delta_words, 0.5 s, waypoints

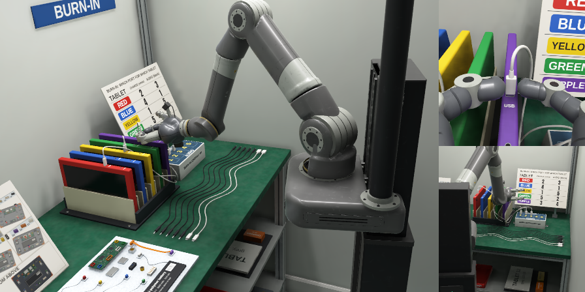R -314 626 1525, -90 20 39, 40 0 92, 12, tips 0 -19 158, 30 119 162, 0 16 160, -30 121 160. Base. Camera 854, -2 41 91, 100 6 0

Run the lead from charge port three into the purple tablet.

R left 5 up 5 tipnear 12 cw 1 tipright 30 close 1t500501500i500505495m500500500r500504497 B500500500
